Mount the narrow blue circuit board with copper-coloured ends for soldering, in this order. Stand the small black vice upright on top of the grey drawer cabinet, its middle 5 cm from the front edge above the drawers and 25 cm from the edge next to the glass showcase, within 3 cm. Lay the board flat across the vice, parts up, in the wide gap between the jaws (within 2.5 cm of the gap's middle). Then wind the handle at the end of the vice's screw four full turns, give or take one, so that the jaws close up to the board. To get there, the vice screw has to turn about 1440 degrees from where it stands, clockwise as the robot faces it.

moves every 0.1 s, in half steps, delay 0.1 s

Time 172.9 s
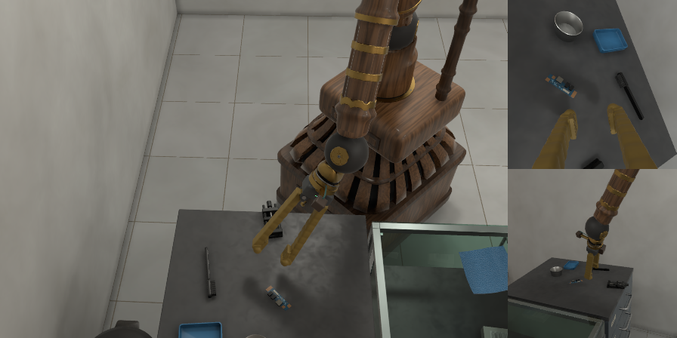C550 R500803436450584478415455527054

R501502469503538483500
R501500469502538479500
R502502470501538472500
R504500469500536467500
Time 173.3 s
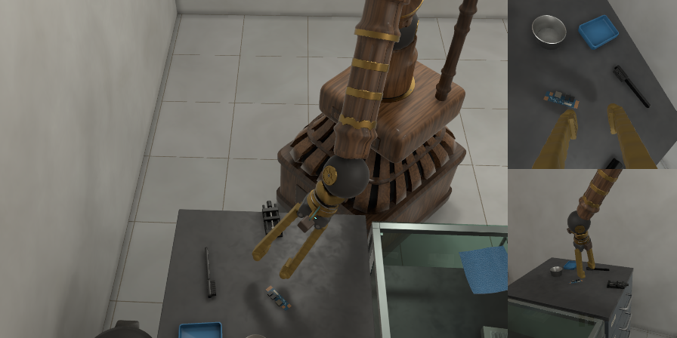C550 R500804430457590494420466549054

R504504463497536465500
R506508459496534460500
R506514456496530457500
R506530459496524463500
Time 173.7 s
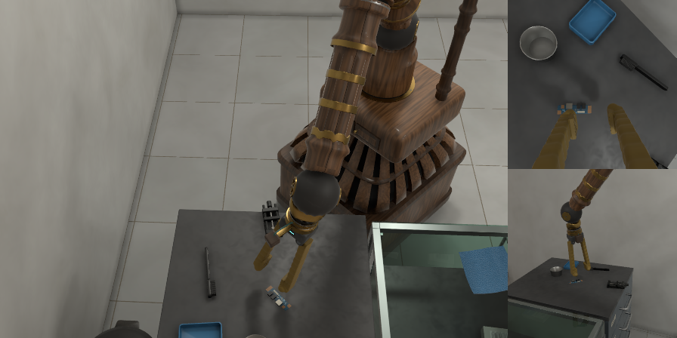C550 R501805421483599501430488570054

R503538468497516473500
R501530483498506486500
R500518497499502496500
R501508501
